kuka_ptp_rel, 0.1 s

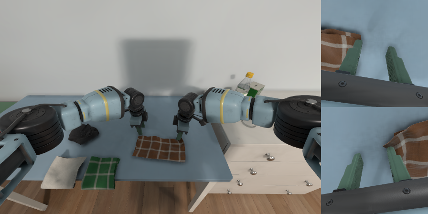R joints 113 18 -110 72 99 -65 -31, 586 -94 825, 1 11 -99, -99 13 0, 40. L joints 107 15 -98 59 92 -75 -54, 615 102 827, -1 -6 -100, 99 -15 0, 40. Torso joints 421. Base. Head 0 40. Camera 192 0 1338, 77 0 -64, 0 -100 0

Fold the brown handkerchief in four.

R: PTP_REL {A1 0.85, A2 0.73, A3 0.46, A4 0.79, A5 0.37, A6 -0.92, A7 -0.04}
L: PTP_REL {A1 0.93, A2 0.20, A3 -0.12, A4 0.54, A5 0.70, A6 -0.59, A7 0.24}
